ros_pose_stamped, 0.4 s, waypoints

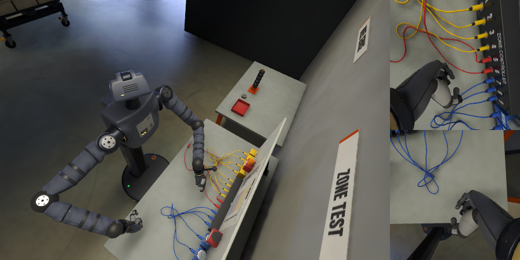R 355 -373 142, -38 67 -64, 68 -26 -68, 13, tips 17 27 106, 17 67 108, 6 43 74, -10 40 66, -21 39 60. L 592 -33 105, 48 -69 -54, 1 -61 79, 13, tips 17 -27 106, 17 -67 108, 6 -43 74, -10 -40 66, -22 -39 59. Base. Camera 623 -424 1311, -23 53 -82, 84 54 11
right_pose: {position: {x: 0.3553, y: -0.3729, z: 0.1416}, orientation: {x: -0.795, y: -0.434, z: 0.008, w: 0.423}}
right_gripper: {position: 0.0135}
right_thumb: {thumb_x: 0.0169, thumb_y: 0.0267, thumb_z: 0.1061}
right_index: {index_x: 0.0172, index_y: 0.0672, index_z: 0.1077}
right_middle: {middle_x: 0.0064, middle_y: 0.0432, middle_z: 0.0740}
right_ring: {ring_x: -0.0096, ring_y: 0.0400, ring_z: 0.0663}
right_little: {little_x: -0.0213, little_y: 0.0386, little_z: 0.0599}
left_pose: {position: {x: 0.5915, y: -0.0332, z: 0.1052}, orientation: {x: 0.870, y: 0.114, z: 0.222, w: 0.426}}
left_gripper: {position: 0.0133}
left_thumb: {thumb_x: 0.0171, thumb_y: -0.0269, thumb_z: 0.1062}
left_index: {index_x: 0.0173, index_y: -0.0672, index_z: 0.1079}
left_middle: {middle_x: 0.0064, middle_y: -0.0432, middle_z: 0.0745}
left_ring: {ring_x: -0.0100, ring_y: -0.0400, ring_z: 0.0664}
left_little: {little_x: -0.0216, little_y: -0.0387, little_z: 0.0593}
base: {forward: 0.0000, left: 0.0000, turn_left: 0.000}

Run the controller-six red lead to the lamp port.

right_pose: {position: {x: 0.3555, y: -0.3729, z: 0.1416}, orientation: {x: -0.795, y: -0.434, z: 0.008, w: 0.423}}
right_gripper: {position: 0.0136}
right_thumb: {thumb_x: 0.0169, thumb_y: 0.0268, thumb_z: 0.1060}
right_index: {index_x: 0.0171, index_y: 0.0671, index_z: 0.1076}
right_middle: {middle_x: 0.0063, middle_y: 0.0432, middle_z: 0.0742}
right_ring: {ring_x: -0.0097, ring_y: 0.0400, ring_z: 0.0656}
right_little: {little_x: -0.0211, little_y: 0.0386, little_z: 0.0600}
left_pose: {position: {x: 0.5859, y: -0.0331, z: 0.1091}, orientation: {x: 0.870, y: 0.114, z: 0.221, w: 0.426}}
left_gripper: {position: 0.0134}
left_thumb: {thumb_x: 0.0170, thumb_y: -0.0267, thumb_z: 0.1065}
left_index: {index_x: 0.0169, index_y: -0.0664, index_z: 0.1077}
left_middle: {middle_x: 0.0064, middle_y: -0.0433, middle_z: 0.0741}
left_ring: {ring_x: -0.0100, ring_y: -0.0401, ring_z: 0.0666}
left_little: {little_x: -0.0210, little_y: -0.0388, little_z: 0.0590}
